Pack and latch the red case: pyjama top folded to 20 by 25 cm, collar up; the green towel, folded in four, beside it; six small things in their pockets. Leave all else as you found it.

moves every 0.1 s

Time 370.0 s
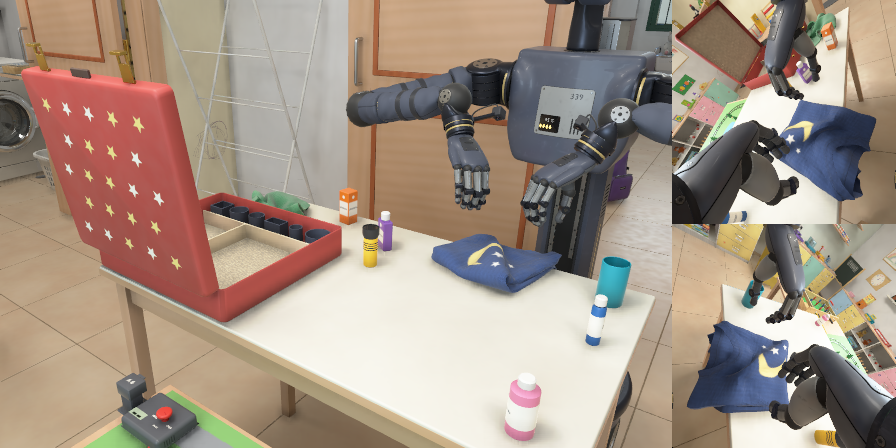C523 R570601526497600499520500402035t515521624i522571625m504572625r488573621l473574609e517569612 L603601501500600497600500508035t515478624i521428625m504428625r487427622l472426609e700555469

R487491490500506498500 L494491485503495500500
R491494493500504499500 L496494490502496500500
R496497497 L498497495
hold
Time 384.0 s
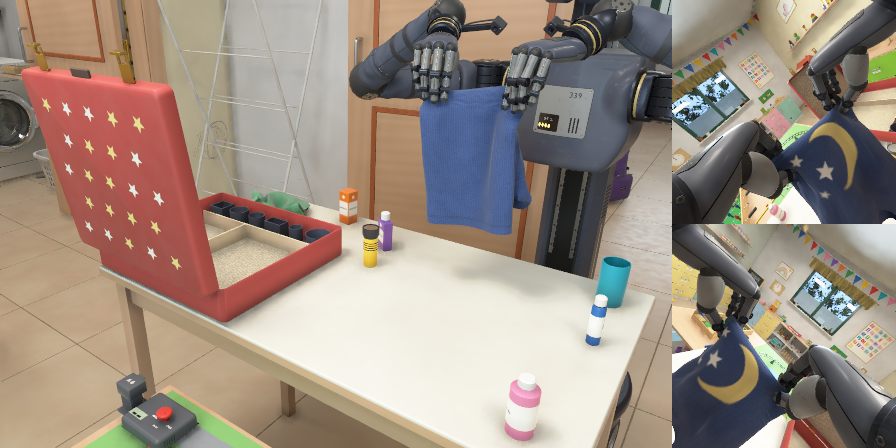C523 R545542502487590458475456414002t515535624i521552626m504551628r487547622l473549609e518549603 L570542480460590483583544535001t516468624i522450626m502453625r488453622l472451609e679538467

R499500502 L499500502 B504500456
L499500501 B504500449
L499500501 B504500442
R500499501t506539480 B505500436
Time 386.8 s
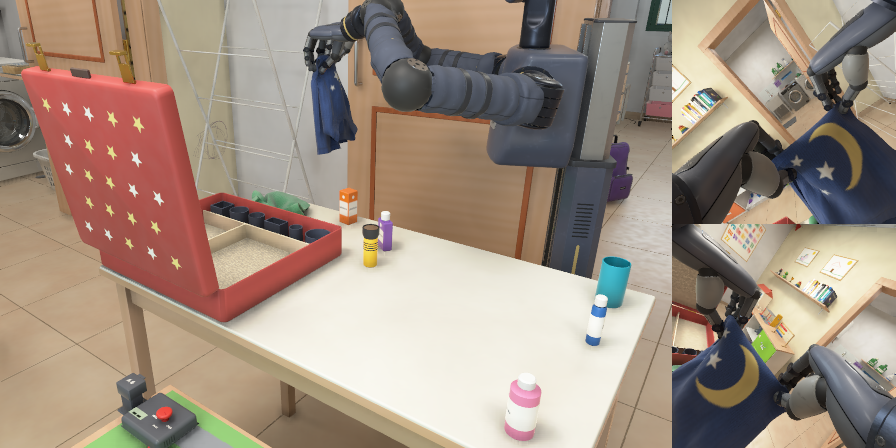C523 R491541642457590490413456479002t513535624i521552626m504552628r487547622l473549609e564549716 L484541609464590526572545447000t517467624i522449626m503454625r488453622l472451609e528539508

B560500500
B559500500
B555500500
B547500499
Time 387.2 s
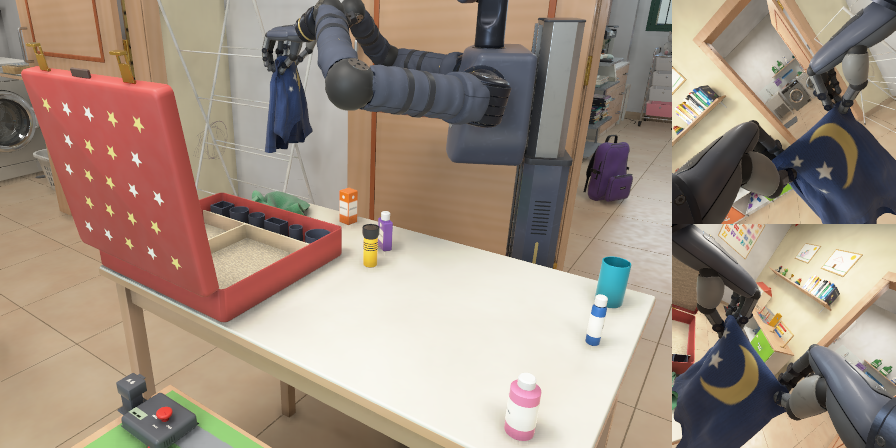C523 R465542647457590489413456478002t513535624i521552626m504552628r487547622l473549609e539549721 L458542614465590526572544447000t517467624i522449626m503455625r488453622l472451609e503539513

B536500499
B523500500
hold
B501500506
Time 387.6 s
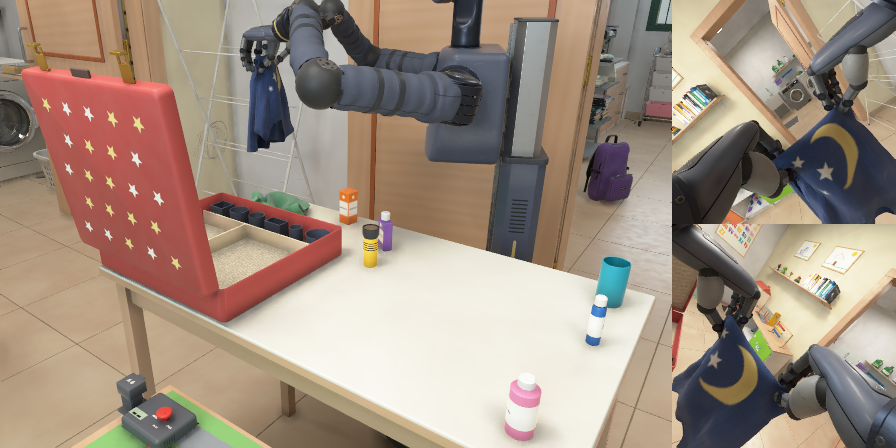C523 R453542649458590489413456478002t513535624i521552626m504552628r487547622l473549609e528549723 L447542617465590526572544446000t517467624i522449626m503455625r488453622l472451609e492539515

B499500516
R501499499 B501500527
R497501498 B502500537
L498501498 B503500547
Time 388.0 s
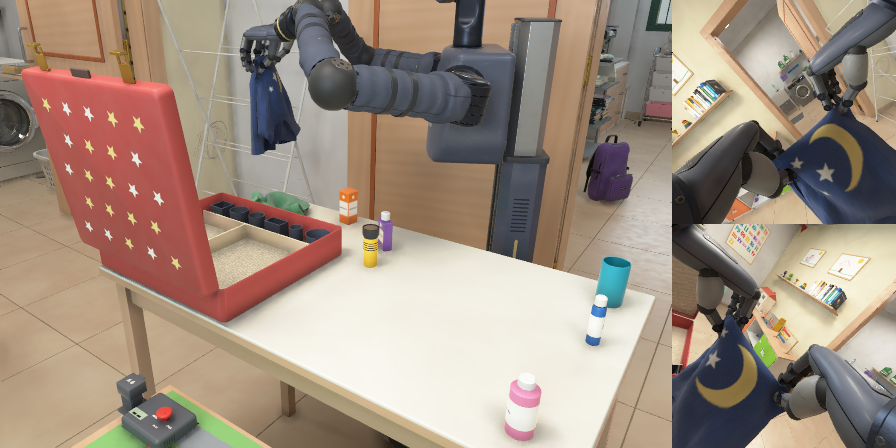C523 R451542639458590486415456472002t513535624i521552626m504552628r487547622l473549609e520549718 L447542606463590524576544452000t517467624i522449626m503455625r488453622l472451609e499538508

R500500498 L500500498 B503500556
L502499498500499500500 B504500562
B504500568
B504500573
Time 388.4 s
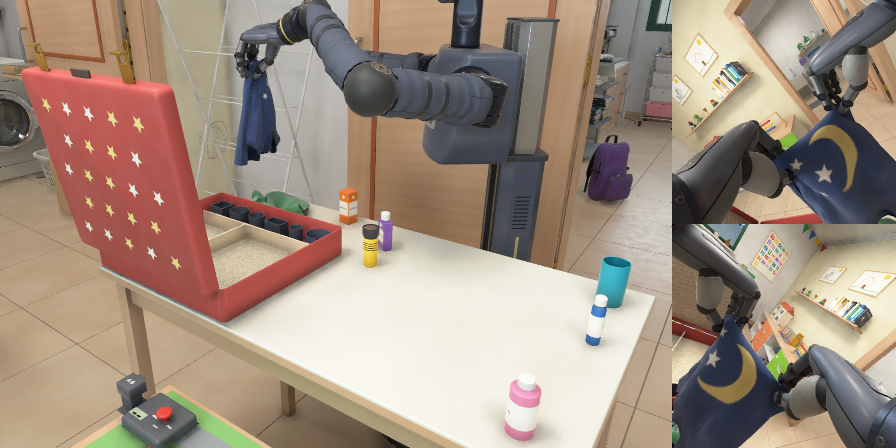C523 R446542612461590479421456457002t514535624i521552626m504552628r487547622l473549609e499549702 L448542579459590516584544467000t517467624i522449626m503455625r488453622l472451609e517538493

L500500499 B504500577
R501499499 B505500580
B505500581
B504500580
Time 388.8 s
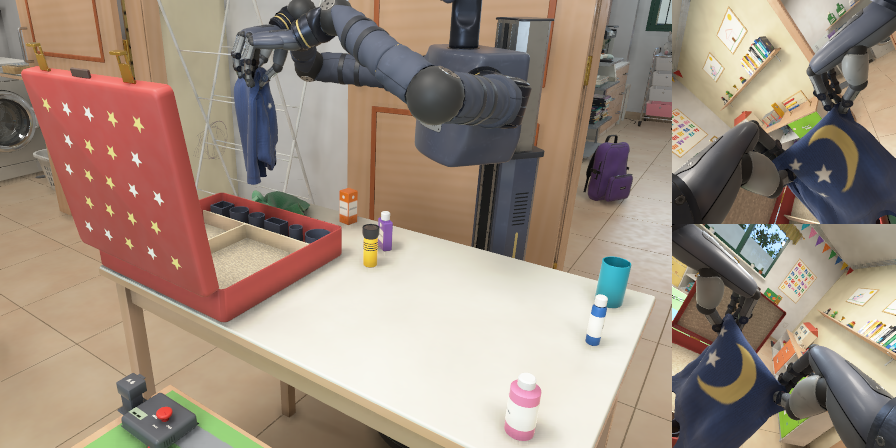C523 R446542577467590470433456440002t514535624i521552626m504552628r487547622l473549609e476549677 L457542546456590506589544488000t517467624i522449626m503455625r488453622l472451609e544538478

B504500577
Ri498475488 B504500573
B504500569
B504500563
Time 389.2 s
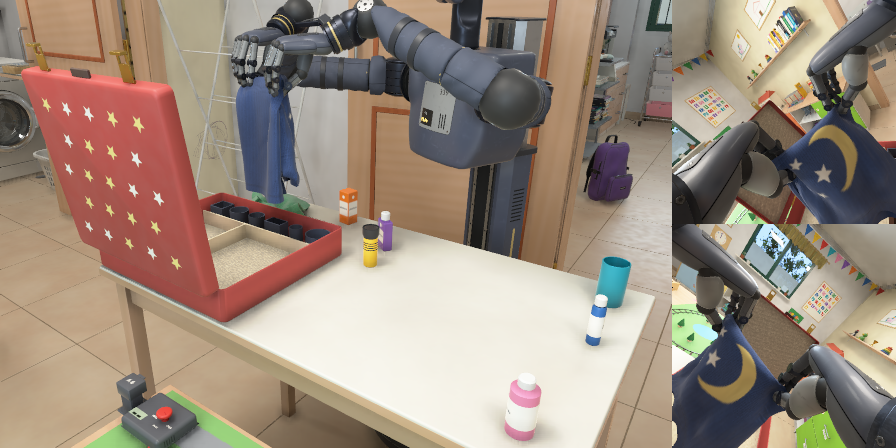C523 R455542546475590464448456426002t515536624i521553626m504552628r487547622l473549609e462549650 L472542517456590496589544508000t517466624i522449626m503454625r488453622l472451609e571538471

B504500555
L499499501 B503500546
R499500502 B502500536
B501500526
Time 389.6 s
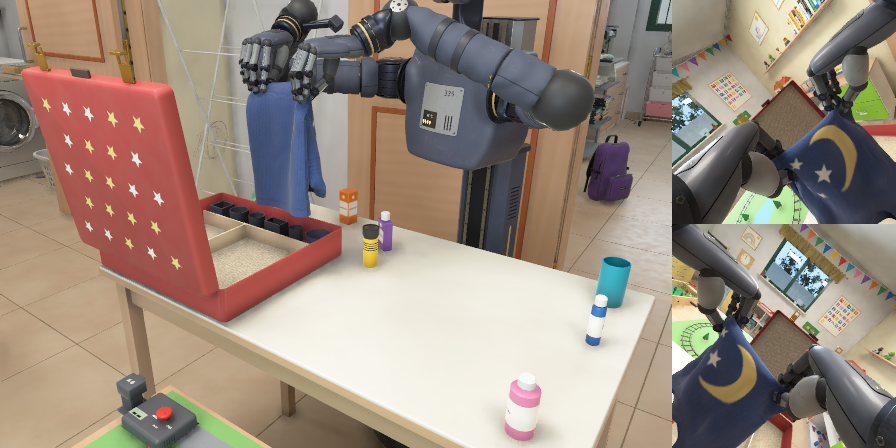C523 R463542526480590461460456420002t515536624i521553626m504551628r487547622l473549609e455549631 L484542501457590490587544521000t516466624i522449626m503454625r488453622l472451609e589538469

R500499502 L500500502 B501500516
R500499502t505539480 L499500502
hold
R499500501
